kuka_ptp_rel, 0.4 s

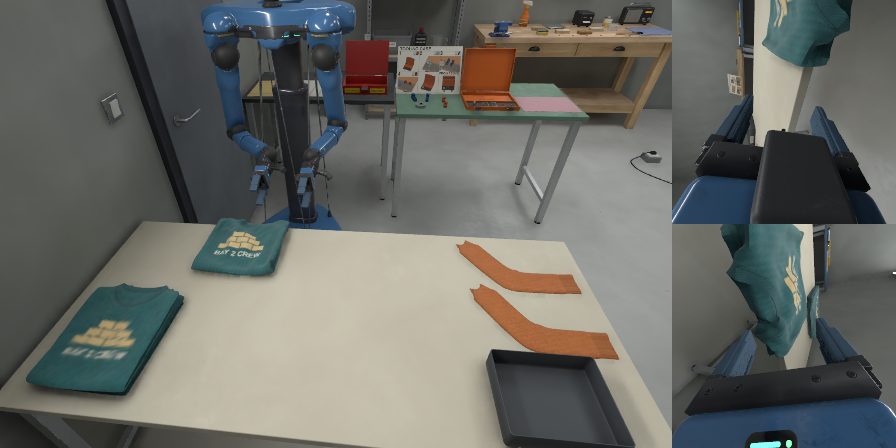R joints -46 -13 110 -58 -53 154, 481 -23 72, 94 -1 -34, 34 0 94, 85. L joints -12 -25 119 -26 -27 -63, 482 172 73, 94 -1 -35, -35 1 -94, 83. Torso joints 607. Base. Camera 1681 495 907, -78 -13 -62, -14 99 -3

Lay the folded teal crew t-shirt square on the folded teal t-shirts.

L: PTP_REL {A1 0.01, A2 0.00, A3 0.12, A4 0.11, A5 -0.10, A6 -0.12}
SET_torso({t1 -35.7})
